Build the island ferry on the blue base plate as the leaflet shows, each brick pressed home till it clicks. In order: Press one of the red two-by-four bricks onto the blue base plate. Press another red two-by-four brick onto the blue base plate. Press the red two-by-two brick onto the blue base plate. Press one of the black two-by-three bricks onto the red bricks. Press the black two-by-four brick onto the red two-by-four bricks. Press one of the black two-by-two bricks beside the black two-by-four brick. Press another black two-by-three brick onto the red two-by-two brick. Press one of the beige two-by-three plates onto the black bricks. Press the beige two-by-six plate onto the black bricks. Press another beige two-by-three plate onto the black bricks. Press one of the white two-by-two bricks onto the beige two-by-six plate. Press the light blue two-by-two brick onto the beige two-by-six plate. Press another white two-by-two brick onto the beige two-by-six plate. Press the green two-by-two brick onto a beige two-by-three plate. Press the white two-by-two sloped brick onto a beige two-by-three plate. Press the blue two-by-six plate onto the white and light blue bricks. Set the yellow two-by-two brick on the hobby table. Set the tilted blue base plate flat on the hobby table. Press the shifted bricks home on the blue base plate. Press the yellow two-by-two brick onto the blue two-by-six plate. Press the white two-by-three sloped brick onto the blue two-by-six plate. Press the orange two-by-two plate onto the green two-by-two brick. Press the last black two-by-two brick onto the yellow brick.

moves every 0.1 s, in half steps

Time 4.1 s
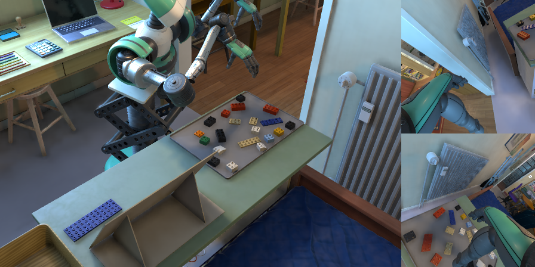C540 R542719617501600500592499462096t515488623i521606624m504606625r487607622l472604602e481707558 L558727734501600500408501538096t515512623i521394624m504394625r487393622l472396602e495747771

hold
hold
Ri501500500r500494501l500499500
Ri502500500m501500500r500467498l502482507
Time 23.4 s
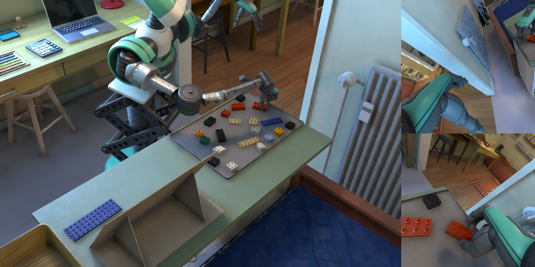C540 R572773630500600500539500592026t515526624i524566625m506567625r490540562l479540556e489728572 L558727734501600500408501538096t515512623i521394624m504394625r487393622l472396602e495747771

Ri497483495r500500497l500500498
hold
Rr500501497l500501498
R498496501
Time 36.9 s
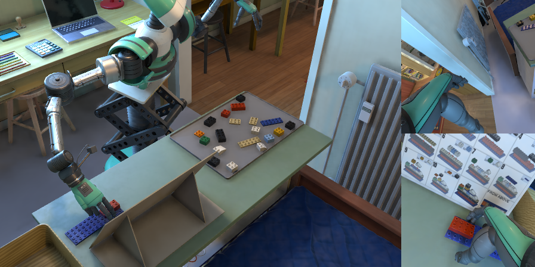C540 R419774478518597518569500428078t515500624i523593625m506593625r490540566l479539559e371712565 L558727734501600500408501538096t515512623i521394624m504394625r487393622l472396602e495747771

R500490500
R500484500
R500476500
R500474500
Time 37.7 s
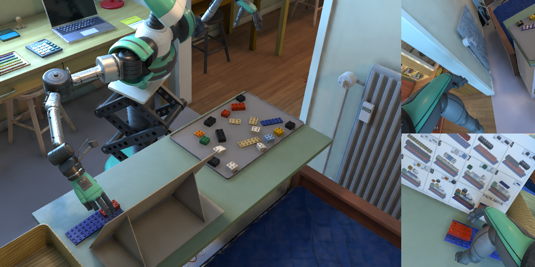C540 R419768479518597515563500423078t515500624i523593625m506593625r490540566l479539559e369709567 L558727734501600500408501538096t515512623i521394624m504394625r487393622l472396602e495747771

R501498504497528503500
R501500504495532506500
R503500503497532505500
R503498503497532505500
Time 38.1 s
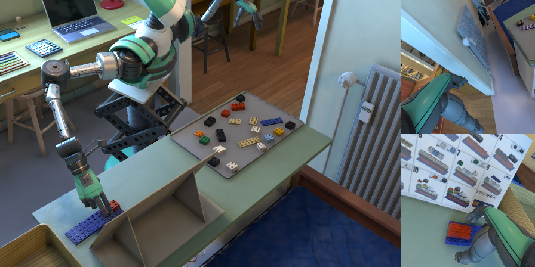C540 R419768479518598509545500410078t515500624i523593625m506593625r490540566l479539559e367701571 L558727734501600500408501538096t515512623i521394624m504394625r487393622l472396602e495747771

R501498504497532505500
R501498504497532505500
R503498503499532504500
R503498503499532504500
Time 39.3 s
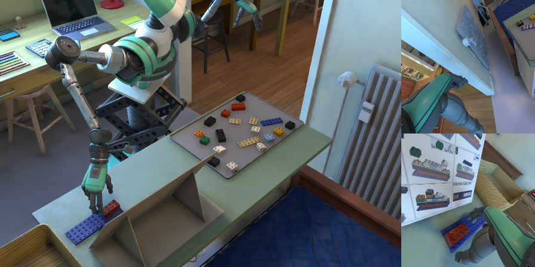C540 R421767480508600498474500403078t515500624i523593625m506593625r490540566l479539559e381677566 L558727734501600500408501538096t515512623i521394624m504394625r487393622l472396602e495747771

R503500503502532506500
R502498501502532506500
R502498501502532506500
R504498501502532506500
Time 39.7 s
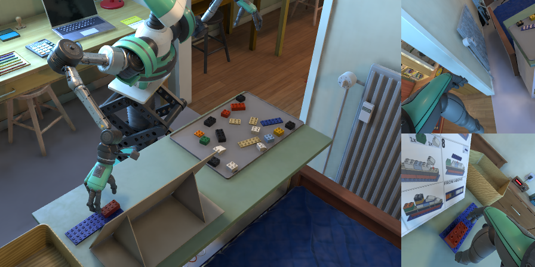C540 R421767481504600498452500412078t515500624i523593625m506593625r490540566l479539559e384678562 L558727734501600500408501538096t515512623i521394624m504394625r487393622l472396602e495747771

R504500501503530503500
R502500501503526503500
R501498502503522503500
R502498501501518504500
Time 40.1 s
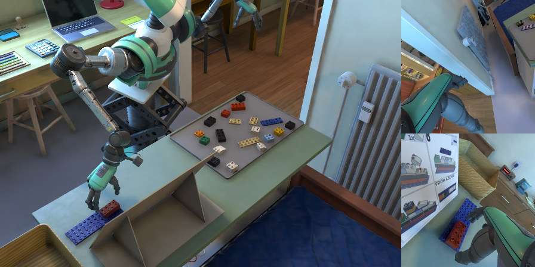C540 R422767481501600499435500424078t515500624i523593625m506593625r490540566l479539559e387680558 L558727734501600500408501538096t515512623i521394624m504394625r487393622l472396602e495747771

R503498503501512502500
R503498503501506502500
R502498501500504500500
hold
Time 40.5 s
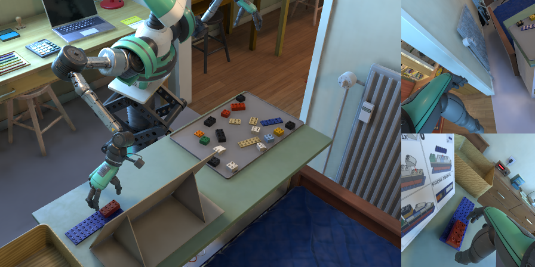C540 R422767482500600500430500428078t515500624i523593625m506593625r490540566l479539559e388681557 L558727734501600500408501538096t515512623i521394624m504394625r487393622l472396602e495747771

hold
R504504493500498500500
R506508486
R508514485500498500500
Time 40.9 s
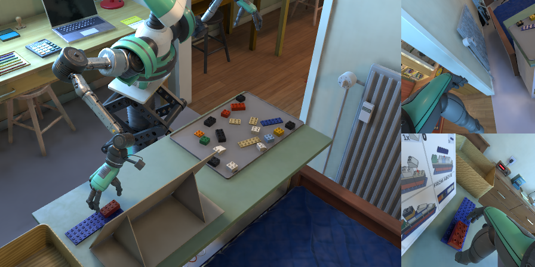C540 R423767480500600500431500428078t515500624i523593625m506593625r490540566l479539559e389682556 L558727734501600500408501538096t515512623i521394624m504394625r487393622l472396602e495747771

R507520488500498500500
R504522493
R503520495t500504500i500496500m500497500
R501516498t500506500i500494500m500495500
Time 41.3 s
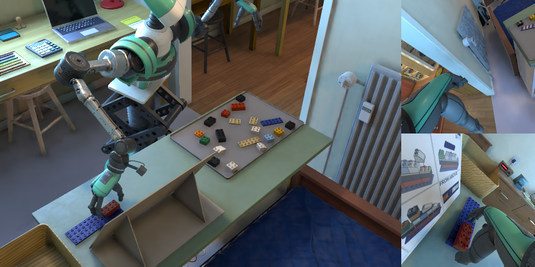C540 R424772478500600500431500427077t515501624i523593625m506593625r490540566l479539559e390685553 L558727734501600500408501538096t515512623i521394624m504394625r487393622l472396602e495747771

R500510500t500506500i500494500m500495500
Rt500506500i500494500m500495500
R500502500t500506500i500494500m500495500
Rt500506500i500494500m500495500
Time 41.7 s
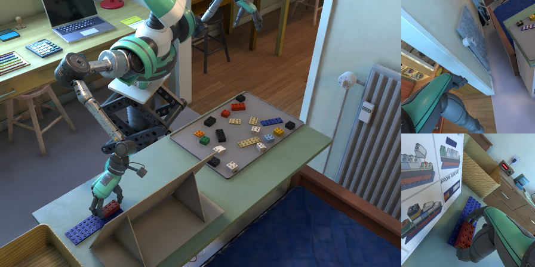C540 R424773478500600500431500427063t515508624i523585625m506586625r490540566l479539559e391685553 L558727734501600500408501538096t515512623i521394624m504394625r487393622l472396602e495747771

Rt501500500i500499500m500495500
Rt500501500m501500500
Rt501517499i500492500m500493499r500500498l500500499
Rt502534494i499484498m500486497r500500497l500500497
Rt504545489i499477497m499479495l501500497
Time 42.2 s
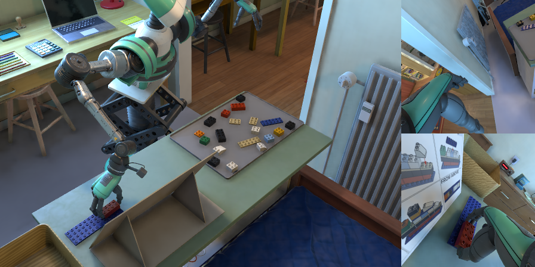C540 R424773478500600500431500427059t515510624i524583625m507584625r490540565l479539558e391685553 L558727734501600500408501538096t515512623i521394624m504394625r487393622l472396602e495747771

R500498500502500499500r500500497
R498498499505500496500t504544488i498476496m499478494r500500497l501501497
R497496497508500493500
R496494495513500488500r500500497
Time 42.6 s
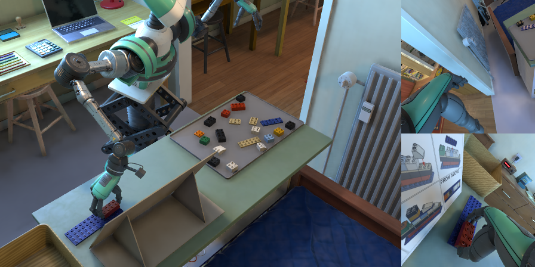C540 R424773478503600503431504427057t515510624i523582625m506583625r490540561l479540555e390685553 L558727734501600500408501538096t515512623i521394624m504394625r487393622l472396602e495747771

R494494495516500485500t504545487m499479495r500500497l500500498
R494494495518500482500
R494492494518500482500
R494494494517500486500r500501498l500501498
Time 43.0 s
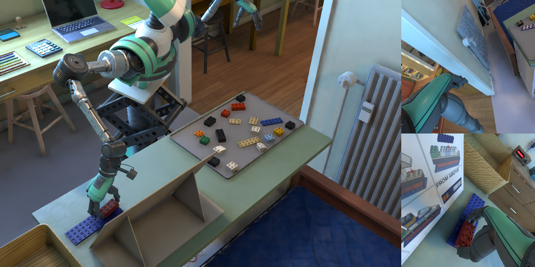C540 R423772477515598515433521429057t515510624i523582625m506582625r490540559l479540553e388687554 L558727734501600500408501538096t515512623i521394624m504394625r487393622l472396602e495747771

R494496495513500488500
R494496495511500488500
R494494495510500491500
R498496499506500494500r499501499l500501500
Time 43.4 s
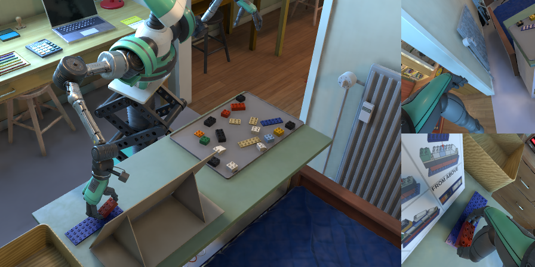C540 R422771476523594524435533431057t515510624i523582625m506583625r490541557l478541551e388689553 L558727734501600500408501538096t515512623i521394624m504394625r487393622l472396602e495747771

R500498500
hold
Rr500502499
R500498500499500502500
R500496500494500506500
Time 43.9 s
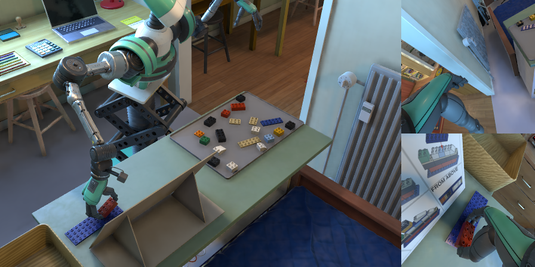C540 R423770476523594525436534431057t515510624i523582625m506583625r490543556l478542551e388689553 L558727734501600500408501538096t515512623i521394624m504394625r487393622l472396602e495747771

R500494500487500512500
R502494499479498519500
R502496499474498525500
R500502500474500525500
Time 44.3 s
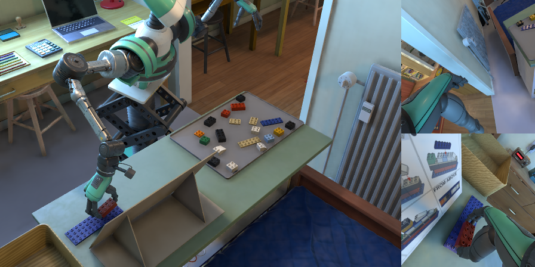C540 R422770476510599511433515427057t515510624i523582625m506583625r490543556l478542551e389685554 L558727734501600500408501538096t515512623i521394624m504394625r487393622l472396602e495747771

R499506498475500522500
R499506498482500518500
R502504499487500512500
hold
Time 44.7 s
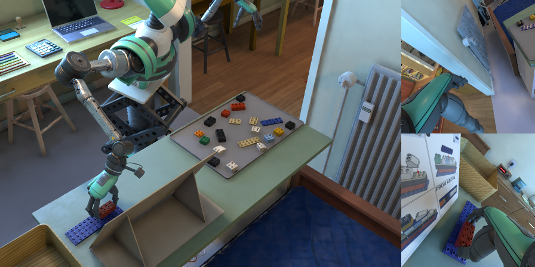C540 R422771475497600497432495427057t515510624i523582625m506583625r490543556l478542551e391684553 L558727734501600500408501538096t515512623i521394624m504394625r487393622l472396602e495747771

hold
hold
R499504502
R499508502
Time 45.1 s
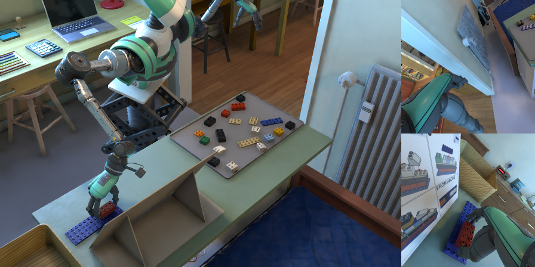C540 R422771475496600496432495427057t515510624i523582625m506583625r490543556l478542551e391684553 L558727734501600500408501538096t515512623i521394624m504394625r487393622l472396602e495747771

R501508502
R500508500
R500506500
R500506500
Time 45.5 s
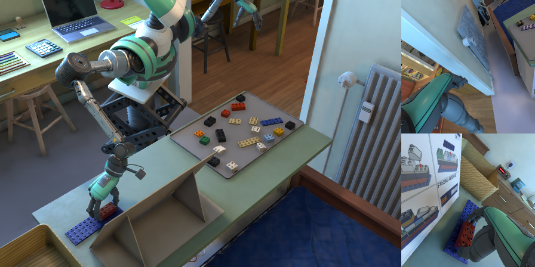C540 R422773475496600496432495427057t515510624i523582625m506583625r490543556l478542551e392685552 L558727734501600500408501538096t515512623i521394624m504394625r487393622l472396602e495747771

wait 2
Rt502535493i499482498m500484497
R500500500t500512499i500494500m500494499
Rt500499500i500501500m500501500
R500500500t500499500i500501500
R500498500t500499500i500502500m500502500
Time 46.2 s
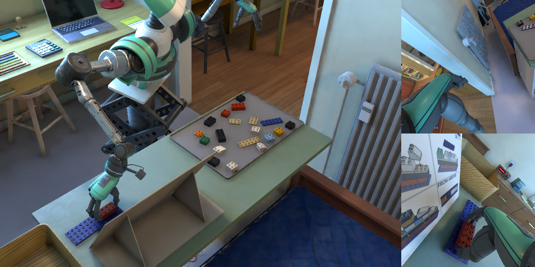C540 R422773475496600496432495427061t514508624i523584625m506584625r490543556l478542551e392685552 L558727734501600500408501538096t515512623i521394624m504394625r487393622l472396602e495747771

R500496500t500499500i500502500m500502500
R500492500t500495499i500505500m500506500r500499501l500499501
R500486500t501492499i500508500m500508500r500499502l500500503
R500480500t501495500i500505500m500505500r500498506l501498505
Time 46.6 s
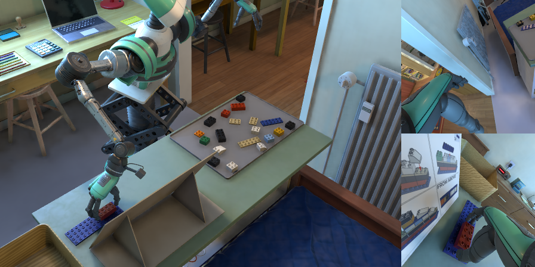C540 R422772475496600496432495427071t514504624i523589625m506590625r490542557l478541552e392684553 L558727734501600500408501538096t515512623i521394624m504394625r487393622l472396602e495747771

R500476500500498500500t500499500i500501500m500501500r500499504l500499503
R498482501500494500500m500498500r500497504l501498505
R500492500499488498500t500502500r500498503
R500498500499480498500r500499503l501499503
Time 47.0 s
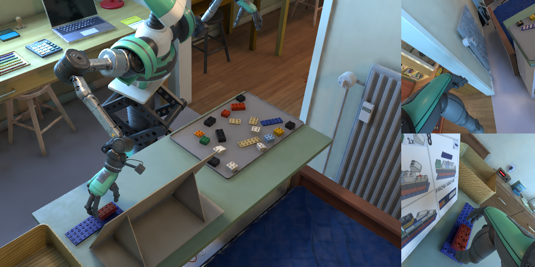C540 R422768475497600496435495424073t515502624i523590625m506590625r490539562l478539558e390682554 L558727734501600500408501538096t515512623i521394624m504394625r487393622l472396602e495747771

R500498500500474500500t500505500i500497500m500497500r500501504l500500502
R500498500502470499500t500510500i500491500m500492500
R498500501502466499500t500514500i500488500m500488500
R498498501502464499500t500512500i500488500m500488500
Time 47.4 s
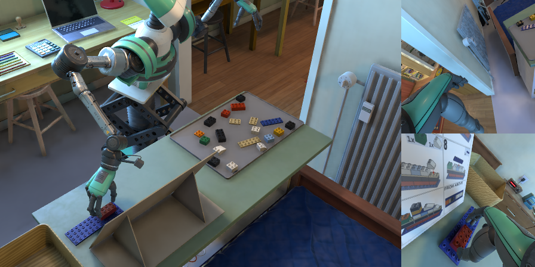C540 R422768475498600496454495412057t515511624i523583625m506583625r490540566l478539560e388679558 L558727734501600500408501538096t515512623i521394624m504394625r487393622l472396602e495747771

R500498500502464499500t501510500i500496500m500496500r500500499l501500499
R500498500502464499500t500499500i500499500m500499500r499500500l501500500
R498498501499464498500t500500501i500499500m500499500r499500500
R498498501499466498500t501514498i500490499m500490498r500500498l500500499
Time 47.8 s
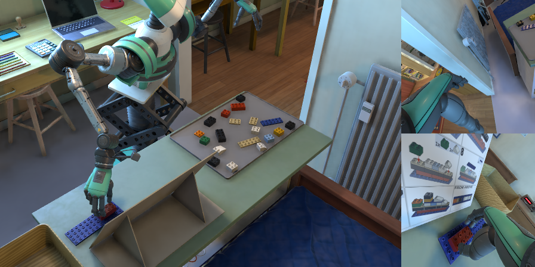C540 R422768475499600496479496402046t515517624i523578625m506578625r489540566l479539559e385677562 L558727734501600500408501538096t515512623i521394624m504394625r487393622l472396602e495747771

R500498500502466499500t500501500i500498500m500498500r501500500l500500501
R500500500502464499500t500510498i500495499m500495499r501500499l500500499
R500500500502464499500t499493501i500504501m500504501r500500501l500500501
R500498500502464499500
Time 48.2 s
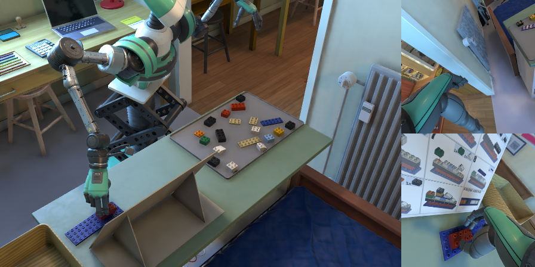C540 R422768475500600497506497400032t515525623i523572625m506572624r490540565l479539559e383676564 L558727734501600500408501538096t515512623i521394624m504394625r487393622l472396602e495747771

R500498500502464499500
R499496498500464500500
R498498501501464502500
R498500501502464501500
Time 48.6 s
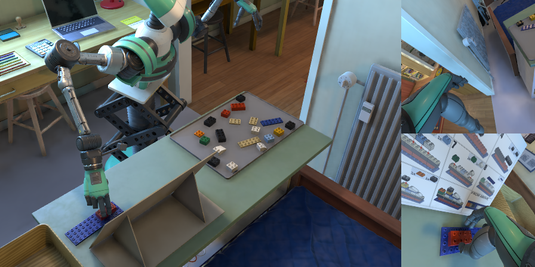C540 R422767475501600498532498405042t515519625i523575626m506576625r490540566l478539560e379680565 L558727734501600500408501538096t515512623i521394624m504394625r487393622l472396602e495747771

R500500500502464501500
R500498500500464500500
R500498500500464500500
R502500499501466502500
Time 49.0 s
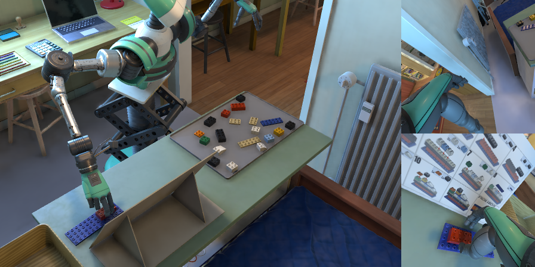C540 R422767475501600499555499417042t515519625i523575626m506576625r490540566l478539560e373692566 L558727734501600500408501538096t515512623i521394624m504394625r487393622l472396602e495747771

R502500499501470502500
R500500500501474502500
R500500500500480500500
R500500500500486500500
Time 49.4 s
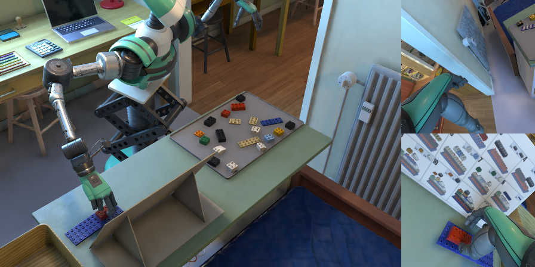C540 R422767475500600499570499429042t515519625i523575626m506576625r490540566l478539560e371699565 L558727734501600500408501538096t515512623i521394624m504394625r487393622l472396602e495747771

R498500501500492500500
R498500501500496500500
hold
hold
